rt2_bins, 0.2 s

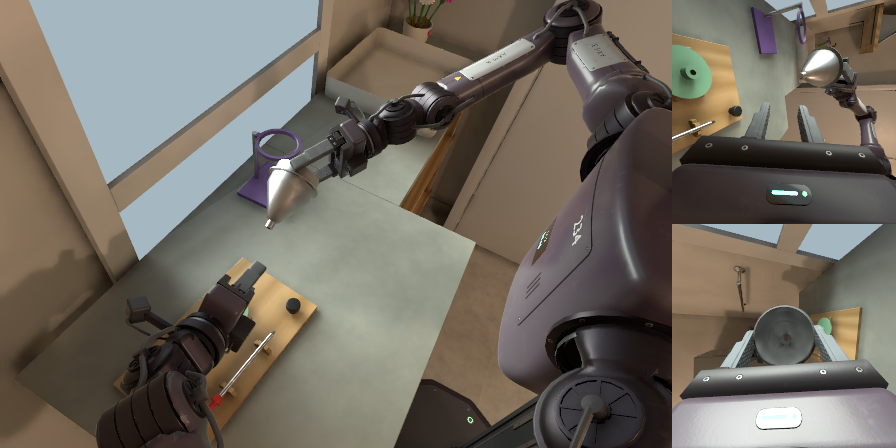R 519 -68 231, 49 83 -25, 9 -34 -94, 79. L 482 135 195, 11 -93 -36, -21 -38 90, 38. Base. Camera 269 406 757, 21 -60 -77, -88 -46 12

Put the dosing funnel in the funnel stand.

0 129 118 130 111 124 131 95 126 128 123 148 124 108 166 128 128 128
